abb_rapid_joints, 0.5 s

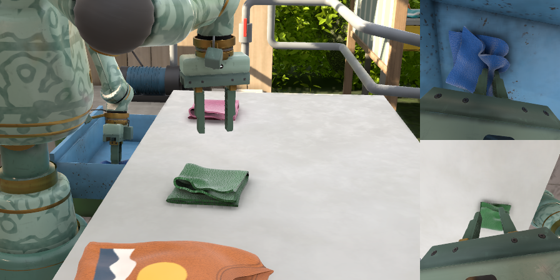R joints 55 63 -66 126 104 -109 5, 353 -275 974, 1 0 -100, -100 0 -1, 39. L joints 32 60 -97 90 72 -32 29, 202 330 672, -8 -24 -97, 31 92 -25, 12. Torso joints 406. Base. Camera 149 -1185 1269, 20 92 -33, 98 -21 0
T_ROB_R: MoveAbsJ [55.1,63.4,-66.5,126.4,104.0,-109.1,4.5], vmax, fine, tool0;
T_ROB_R: g_MoveTo 38.5;
T_ROB_L: MoveAbsJ [32.0,59.7,-97.3,89.7,71.8,-31.7,28.5], vmax, fine, tool0;
T_ROB_L: g_MoveTo 12.4;
Set_torso [405.6];
Set_base [0.0,0.0,0.0];

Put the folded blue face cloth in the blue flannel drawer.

T_ROB_L: MoveAbsJ [32.0,60.1,-97.2,89.4,71.5,-31.9,28.7], vmax, fine, tool0;
T_ROB_L: g_MoveTo 34.2;
